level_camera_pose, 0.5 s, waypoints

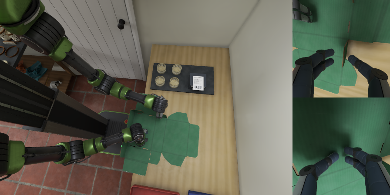R -102 1058 109, 14 94 32, 12 -34 93, 11, tips 0 -14 144, 12 14 146, -12 14 146. L 12 977 247, -5 97 -24, 19 25 95, 30, tips 0 24 146, 12 -23 147, -12 -23 147. Base. Camera 1881, -8 93 35, 100 9 0
R474764277514594532512466593011t500500500i500500500m500500500 L503744312495597476519525595030t500500500i500500500m500500500 B500500500

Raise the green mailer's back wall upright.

R474768277514594533512466593043t500470505 L503753313495597476519525595008t500488500i500511500m500511500
